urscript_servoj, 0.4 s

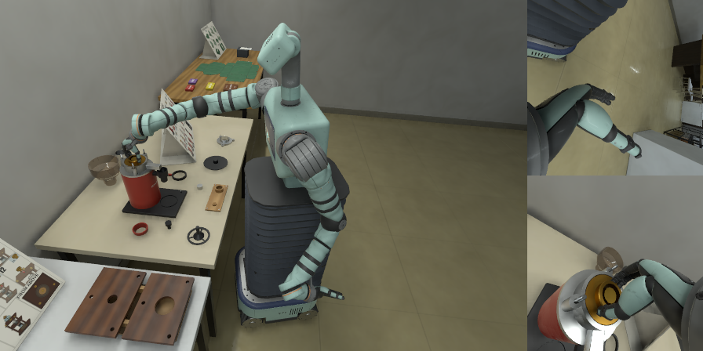R joints 76 28 -54 73 76 -125 131, 625 -124 964, 0 -2 -100, 77 -64 1, 42, tips 12 10 104, 17 65 106, 3 65 105. L joints -27 -1 22 82 30 -135 -22, -130 397 652, -89 45 7, 31 49 81, 81, tips 13 10 103, 18 -89 104, 3 -90 105. Torso joints 255. Base. Camera 290 874 1633, -16 -77 -62, -99 16 5
servoj([1.3296, 0.4852, -0.9401, 1.2702, 1.3198, -2.1779, 2.2863]) # right
rq_move(121) # right
set_thumb([0.012, 0.010, 0.104]) # right
set_index([0.017, 0.065, 0.106]) # right
set_middle([0.003, 0.065, 0.105]) # right
servoj([-0.4791, -0.0142, 0.3822, 1.4344, 0.5183, -2.3642, -0.3905]) # left
rq_move(0) # left
set_thumb([0.013, 0.010, 0.103]) # left
set_index([0.018, -0.089, 0.104]) # left
set_middle([0.003, -0.090, 0.105]) # left
set_torso([0.255])
set_base([0.000, 0.000, 0.0000])

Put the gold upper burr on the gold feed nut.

servoj([1.3304, 0.4851, -0.9396, 1.2684, 1.3208, -2.1776, 2.2852]) # right
rq_move(58) # right
set_thumb([0.012, -0.002, 0.104]) # right
set_index([0.017, 0.077, 0.106]) # right
set_middle([0.003, 0.078, 0.105]) # right
